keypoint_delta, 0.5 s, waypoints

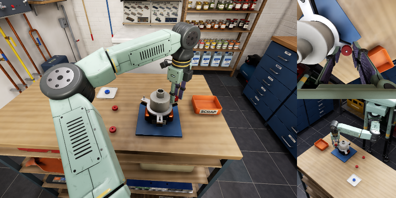R 116 367 447, 1 100 0, 67 0 74, 32. Base. Camera 474, 0 65 76, 100 0 0

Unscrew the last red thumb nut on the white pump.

R501500501486500557512501442 B500500500
